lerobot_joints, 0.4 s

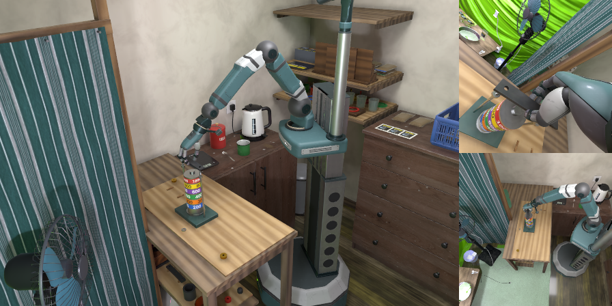R joints -17 26 106 9 -10, 619 179 304, 5 -9 -99, 91 41 1, 22, tips 14 28 123, 23 65 125, 5 67 125. Torso joints 792. Base. Camera 659 1692 1116, -13 -88 -46, -98 17 -5
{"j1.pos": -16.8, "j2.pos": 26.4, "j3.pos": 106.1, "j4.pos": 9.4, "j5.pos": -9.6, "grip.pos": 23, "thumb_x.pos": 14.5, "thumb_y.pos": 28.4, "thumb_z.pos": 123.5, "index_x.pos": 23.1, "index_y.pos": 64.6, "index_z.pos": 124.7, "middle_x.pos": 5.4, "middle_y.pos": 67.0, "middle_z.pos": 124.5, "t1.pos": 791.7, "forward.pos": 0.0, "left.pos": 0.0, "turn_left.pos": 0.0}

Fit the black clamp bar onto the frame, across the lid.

{"j1.pos": -17.1, "j2.pos": 26.6, "j3.pos": 106.3, "j4.pos": 9.2, "j5.pos": -8.9, "grip.pos": 8, "thumb_x.pos": 15.6, "thumb_y.pos": 55.4, "thumb_z.pos": 113.5, "index_x.pos": 22.1, "index_y.pos": 51.5, "index_z.pos": 120.3, "middle_x.pos": 5.2, "middle_y.pos": 53.5, "middle_z.pos": 119.1, "t1.pos": 791.7, "forward.pos": 0.2, "left.pos": 0.0, "turn_left.pos": 0.0}
